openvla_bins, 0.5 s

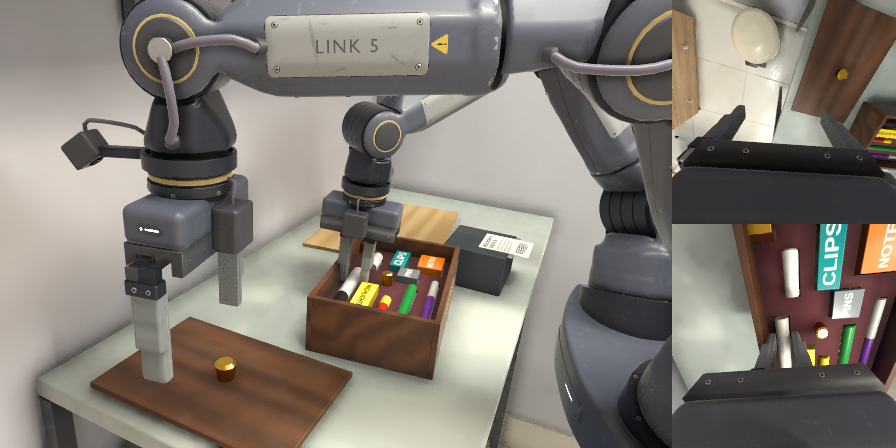R 28 77 783, -10 92 37, 95 21 -25, 21. L -117 85 437, -5 93 35, 26 -33 91, 110. Base. Camera 416, 5 -93 -35

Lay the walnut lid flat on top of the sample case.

129 71 144 127 129 126 50 124 136 168 132 67 104 162 128 128 128
